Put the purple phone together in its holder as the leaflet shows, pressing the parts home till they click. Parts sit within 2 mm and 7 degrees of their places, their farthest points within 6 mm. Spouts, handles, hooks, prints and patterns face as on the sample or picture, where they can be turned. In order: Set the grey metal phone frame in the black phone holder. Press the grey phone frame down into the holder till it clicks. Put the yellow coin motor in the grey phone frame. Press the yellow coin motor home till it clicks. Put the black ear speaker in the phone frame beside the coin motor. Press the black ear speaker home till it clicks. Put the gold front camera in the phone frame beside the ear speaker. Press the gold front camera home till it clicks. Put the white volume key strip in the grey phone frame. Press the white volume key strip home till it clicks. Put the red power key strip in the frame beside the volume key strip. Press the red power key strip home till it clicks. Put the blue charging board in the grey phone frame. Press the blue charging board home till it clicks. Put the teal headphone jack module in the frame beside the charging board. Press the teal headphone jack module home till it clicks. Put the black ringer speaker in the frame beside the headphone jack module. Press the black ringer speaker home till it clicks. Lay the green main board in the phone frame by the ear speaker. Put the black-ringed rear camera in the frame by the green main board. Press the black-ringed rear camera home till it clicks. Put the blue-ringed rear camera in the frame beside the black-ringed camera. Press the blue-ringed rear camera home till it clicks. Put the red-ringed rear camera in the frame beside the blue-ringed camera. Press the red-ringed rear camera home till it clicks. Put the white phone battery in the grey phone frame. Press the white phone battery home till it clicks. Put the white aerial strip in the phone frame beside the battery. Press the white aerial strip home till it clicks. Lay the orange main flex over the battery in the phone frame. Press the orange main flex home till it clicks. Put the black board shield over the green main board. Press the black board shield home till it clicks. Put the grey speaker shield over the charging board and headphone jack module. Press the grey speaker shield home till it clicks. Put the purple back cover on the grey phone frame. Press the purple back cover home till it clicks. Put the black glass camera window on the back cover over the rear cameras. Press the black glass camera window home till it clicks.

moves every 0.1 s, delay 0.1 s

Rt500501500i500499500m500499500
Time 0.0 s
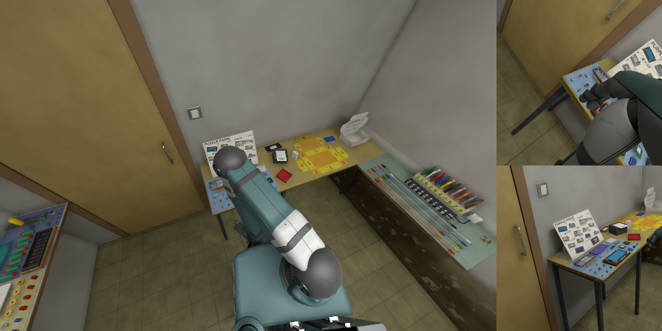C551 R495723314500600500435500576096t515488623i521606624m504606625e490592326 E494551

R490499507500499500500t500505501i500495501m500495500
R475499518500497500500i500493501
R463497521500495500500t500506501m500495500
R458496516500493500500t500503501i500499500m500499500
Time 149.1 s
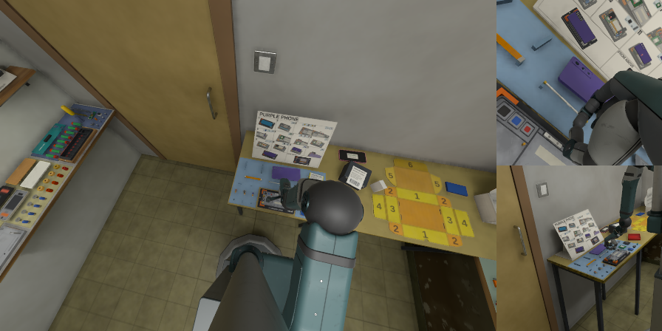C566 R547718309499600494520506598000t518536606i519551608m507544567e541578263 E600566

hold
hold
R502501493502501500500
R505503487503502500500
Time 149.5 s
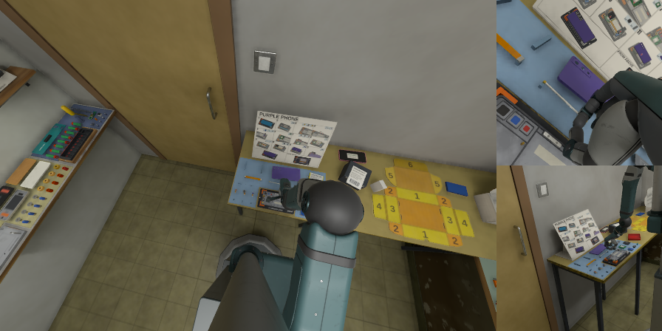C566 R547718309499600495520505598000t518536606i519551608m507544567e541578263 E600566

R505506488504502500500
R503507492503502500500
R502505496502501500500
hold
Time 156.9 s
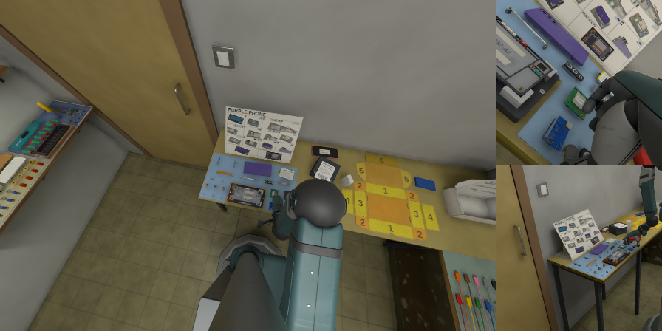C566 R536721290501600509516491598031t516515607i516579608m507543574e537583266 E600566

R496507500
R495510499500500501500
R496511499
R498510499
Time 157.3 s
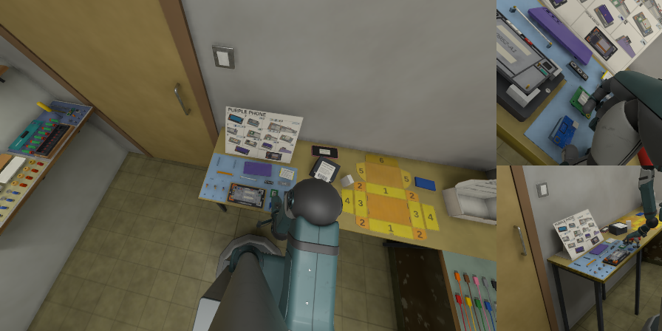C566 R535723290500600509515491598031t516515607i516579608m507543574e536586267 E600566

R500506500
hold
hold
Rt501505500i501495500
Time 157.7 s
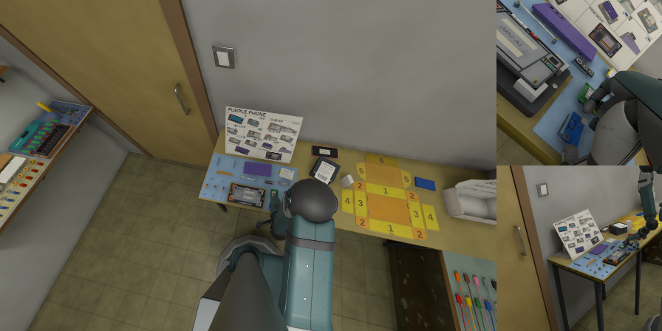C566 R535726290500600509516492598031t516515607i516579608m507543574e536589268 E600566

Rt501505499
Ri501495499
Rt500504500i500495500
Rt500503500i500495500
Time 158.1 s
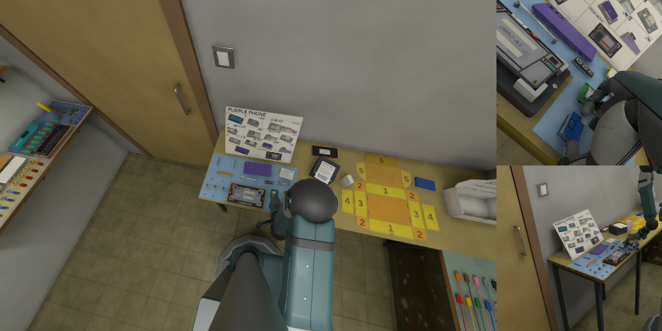C566 R535726290500600509516492598023t516520606i517573607m507543574e536589268 E600566

Ri500495500
Rt500499499i500499499
Rt500501499i500498499m500500498
Rm500500497
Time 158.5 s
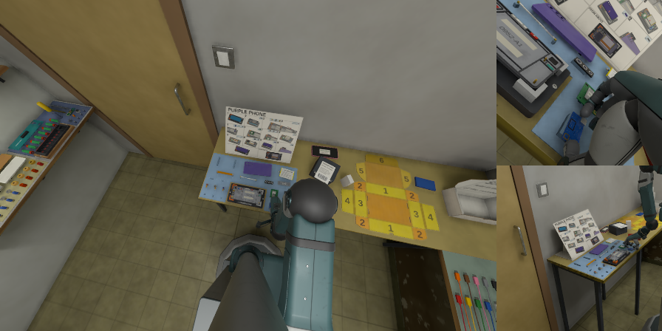C566 R535726290500600509516492598022t516520606i517571608m507543574e536588268 E600566

R500498500t500503499i500497499m500500497
R500495500m500500497
R500490500m500500497
R500485501i501496499m500500497
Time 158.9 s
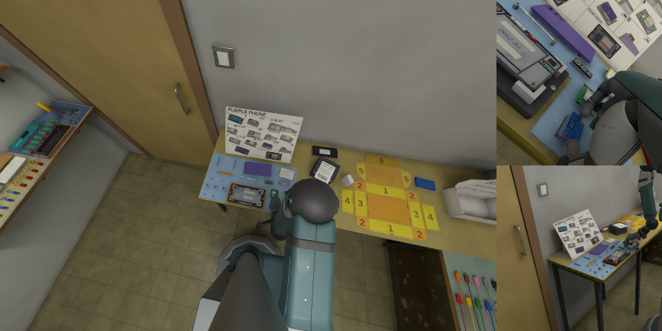C566 R535725290500600509516492598021t516521606i517571608m507543570e536587267 E600566

R500482503
R500483504m500501498
R500490502
R500497500
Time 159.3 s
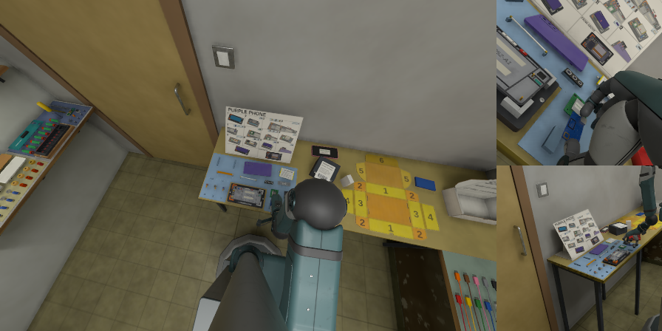C566 R535718292500600509516491598021t516521606i517571608m507544567e535580265 E600566

hold
hold
B496500500
B484500500
B468500499
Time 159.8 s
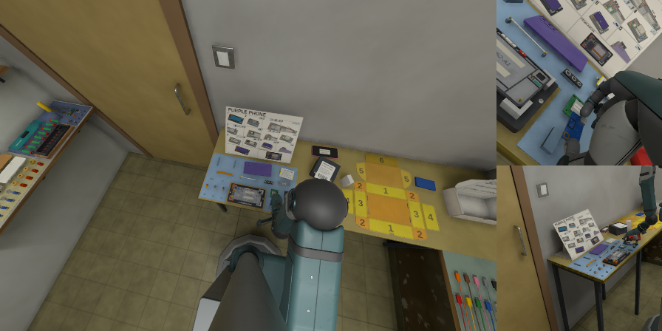C566 R535718291500600509516492598021t516521606i517571608m507544567e535580265 E600566

B455500499
B450500500
B454500500
B466500499
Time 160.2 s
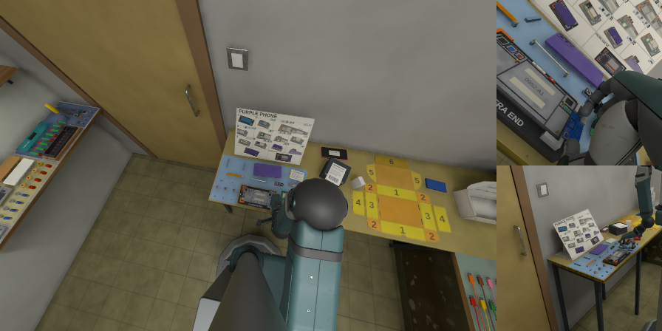C566 R535718291500600509515492598021t516521606i517571608m507544567e536580264 E600566

B483500499
hold
hold
hold
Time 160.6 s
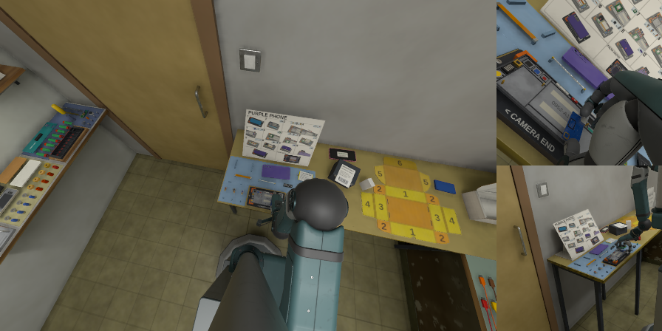C566 R535718291500600509516492598021t516521606i517571608m507544567e536580264 E600566

hold
hold
hold
R510501501501502499500
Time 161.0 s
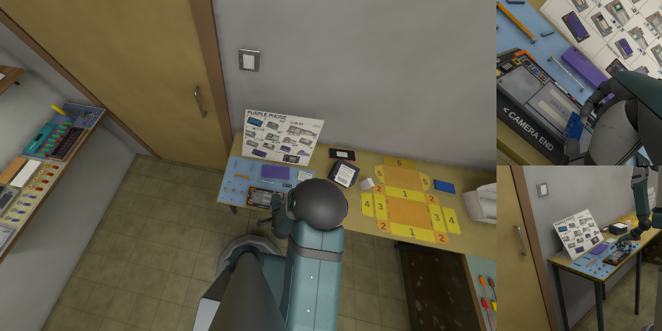C566 R535718291500600509516492598021t516521606i517571608m507544567e536580264 E600566

R518502503501504499500
R519506503501504499500
R515508502501502499500
R508505501501501499500
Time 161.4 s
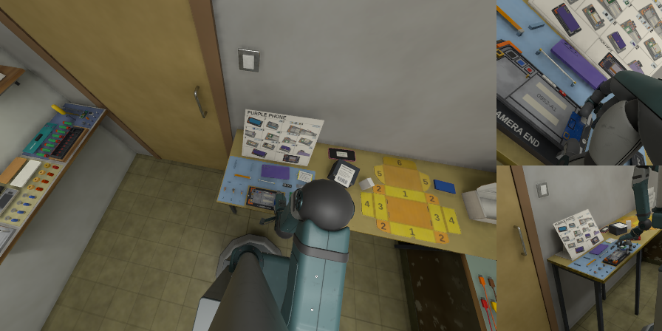C566 R540719292501600510520490598021t516521606i517571608m507544566e539581265 E600566

hold
R501500499
hold
hold
hold
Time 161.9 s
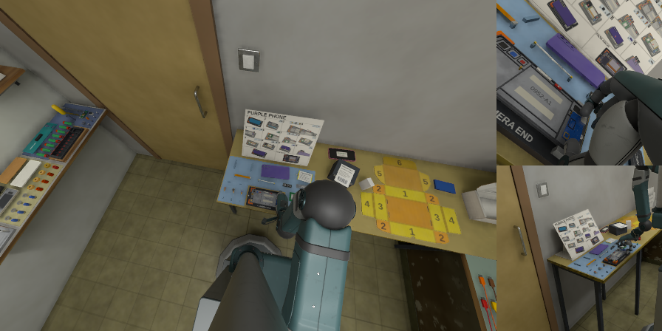C566 R543720293502599511520489597021t516521606i517571608m507544566e541583265 E600566

R500503500
R500506500
R500505500
R500503500t500501500i500496499
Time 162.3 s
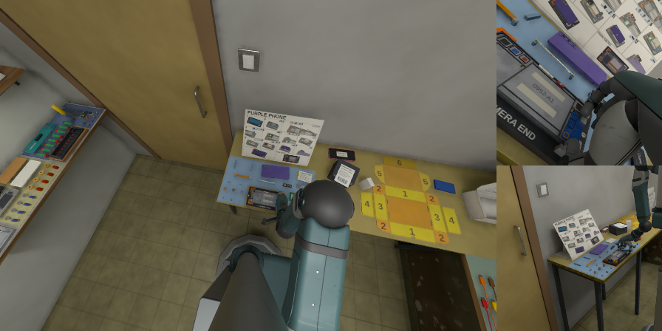C566 R543722293502599510520489597021t517522606i517571608m507544566e541584265 E600566

R500502500i500499500
Rt500499500i500502500
Rt500496500i500504500
Rt499496501i500504500
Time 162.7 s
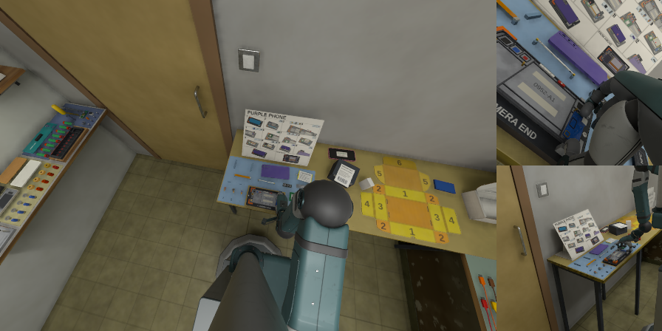C566 R543722293502599511520489597022t516521606i517572608m507544566e541585266 E600566

hold
Rt499497501
R500499499
R500496500t500496500
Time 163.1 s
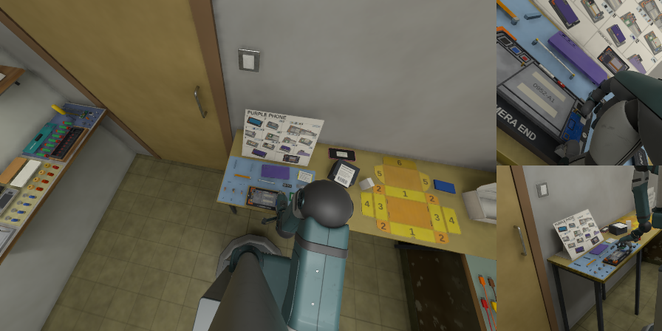C566 R543722293502599511520489597025t516520606i517575608m507544566e541585266 E600566

R502495508499500500500t500497500i500501500
R503496516498500500500t501500500m500499504
R504498519497499500500t500501500i499500500m500499505
R504498518m500500506
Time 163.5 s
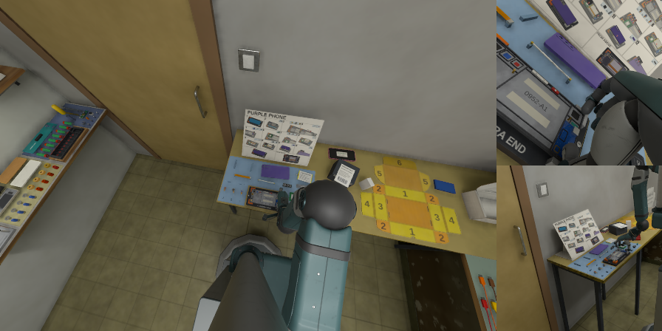C566 R544721297502600508520491598028t516517607i517576608m507544569e541583265 E600566

R502498511
hold
R500500500500500500500m499500501
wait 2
R495503501500500501500m500500501
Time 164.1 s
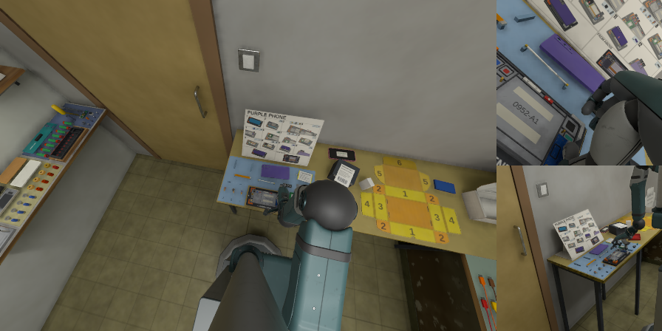C566 R544720301502600507519493598027t516518607i516576608m506544574e541582264 E600566

R491506502
R493507501500500501500
R498507499
R500508498t501500500
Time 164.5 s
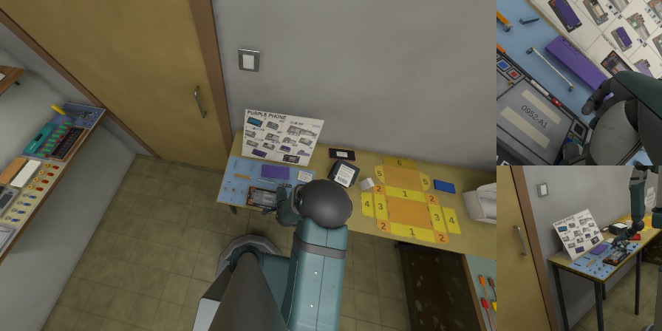C566 R542722302500600507519493598027t515518606i516576608m506544574e540583265 E600566

R501509498
R501511498
R501512498
R501512499t501498501
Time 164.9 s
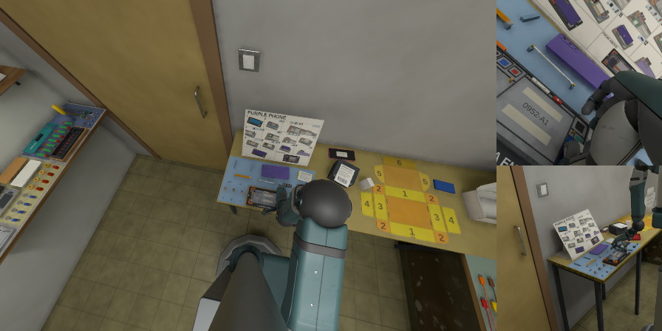C566 R543723302500600506520494598025t516520606i516576608m506544574e540584266 E600566

Rt500497502
Rt500496502
Rt499496502
R499510499t500503502i501494500
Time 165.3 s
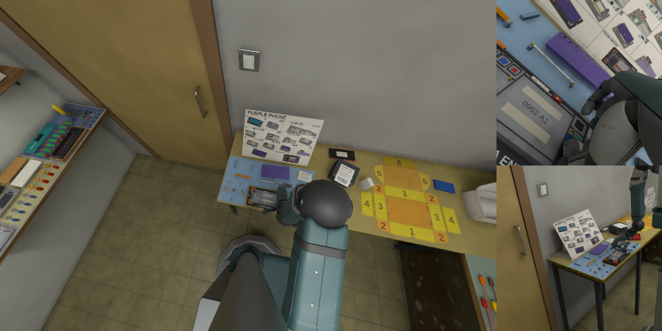C566 R543723302500600505520495598025t517520606i516576608m506544574e540584266 E600566

R499502497500499500500t500510501i501488500
R498492494498499500500i501488500
R497486489497499500500t500507500i500500499
R497485486497499500500t500499500i500499499
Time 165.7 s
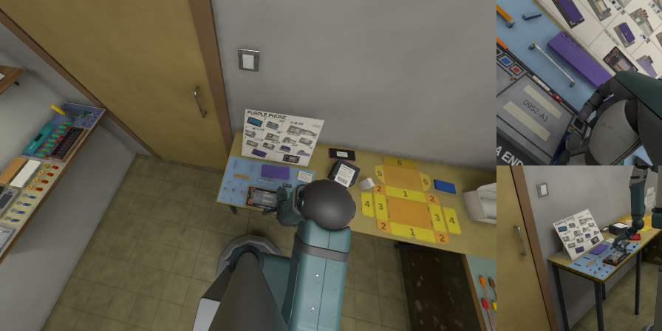C566 R542721299500600503519497598013t517527607i517566608m506544574e540581264 E600566

R498492490t500496499i501497498m500500498
Rt500499500i500495500m500499500
Rt500503500m500500501
Ri500498501m500500501
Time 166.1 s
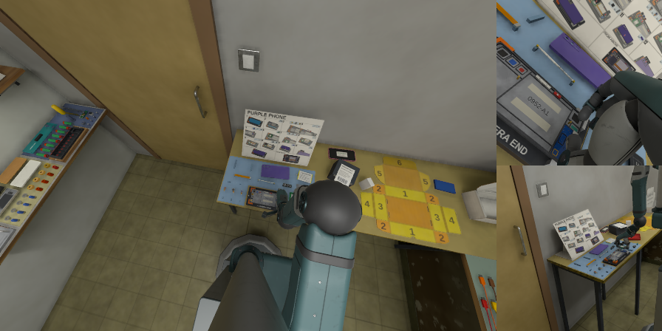C566 R542718296500600500519500598011t517527606i518564607m506543574e539577263 E600566

Rt500500499i500499500
Rt500502499i500497499m500500498 B504500500
Rt500500499i500499500m500501500 B514500500
Rt501502500i501497499m500500498 B529500500
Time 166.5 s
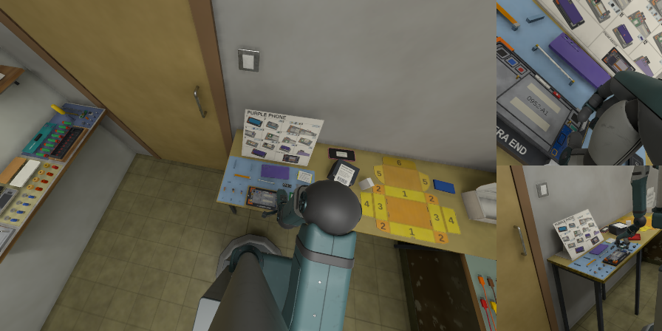C566 R542718296500600500519500598007t517530606i518562608m506543573e540577263 E600566

Ri500501500m500500501 B542500500
Rt500501501 B552500500
B557500500
B559500500
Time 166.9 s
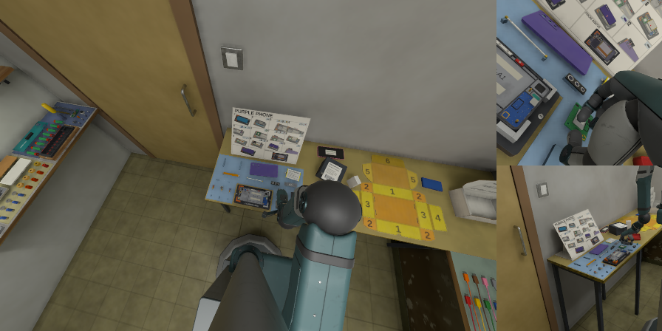C566 R542718296500600500519500598006t518531606i518562608m506543574e536577263 E600566

B555500500
B547500500
B534500501
B519500501
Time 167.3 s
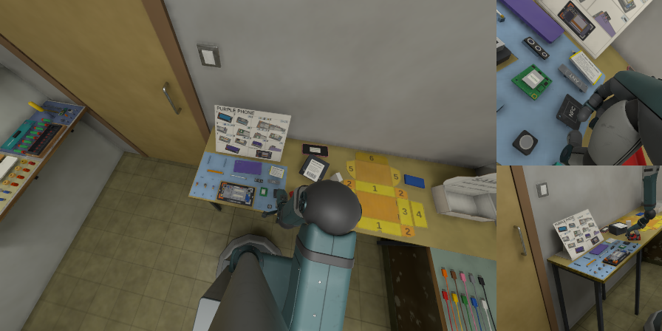C566 R541718296500600500519500598006t518531607i518563608m506543574e536577263 E600566

hold
hold
hold
hold
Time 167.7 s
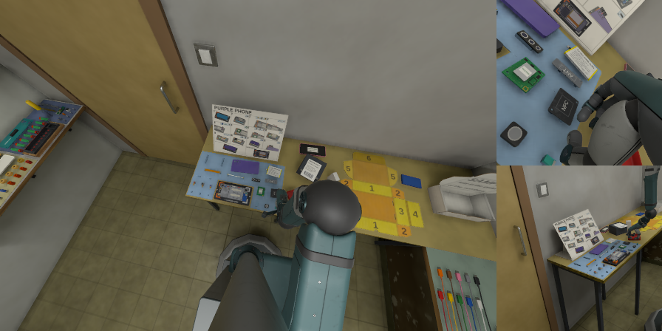C566 R542718296500600500519500598006t518531607i518563608m506543574e540577263 E600566

hold
hold
hold
R499501490
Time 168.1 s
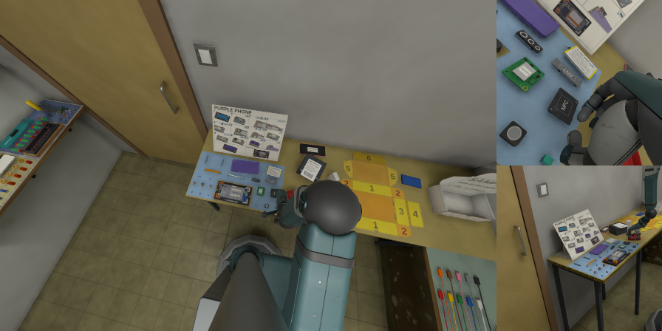C566 R542718296500600500519500598006t518531607i518563608m506543574e539577263 E600566

R499503481
R499506481500501500500
R500508486
R500506492
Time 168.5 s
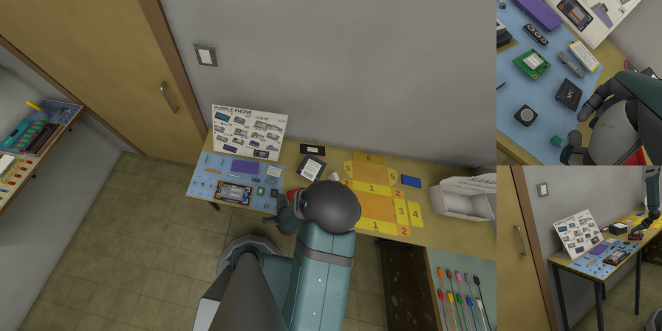C566 R541720290500600500519500598006t518531607i518563608m506543574e540578263 E600566

hold
hold
hold
R498503500
R496507499
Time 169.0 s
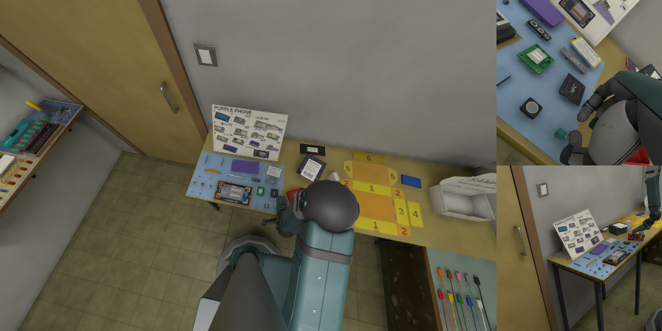C566 R541721288500600500519500598006t518531607i518563608m506543574e540580264 E600566

R495510499500500501500
R496512500
R498510500
R499506500
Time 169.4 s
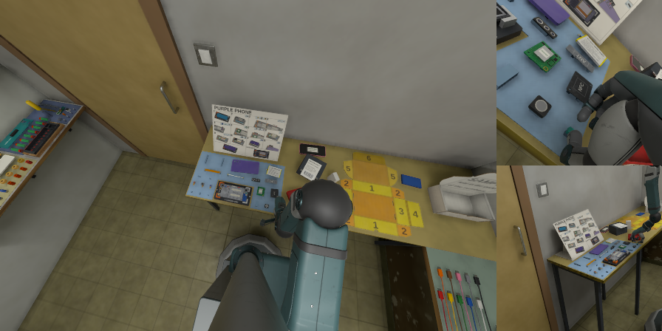C566 R540725288499600500519500598006t518531607i518563608m506543574e540584265 E600566

hold
R500500499
Rt500505500i500495500
hold
